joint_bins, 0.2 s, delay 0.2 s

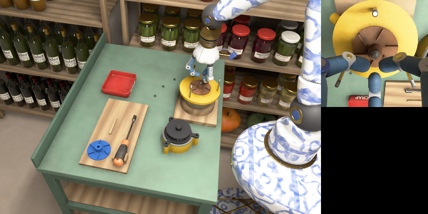R joints 62 18 27 119 -11 45 -88, 362 -240 165, 1 -1 -100, 50 86 0, 14, tips 0 -15 133, 13 8 133, -13 8 133. Torso joints 587. Base. Camera 386 595 879, 10 -67 -73, -98 -18 3

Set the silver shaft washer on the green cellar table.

128 128 128 128 128 128 128 26 128 128 128 128 128 128 128 128 128 128 128 128 128
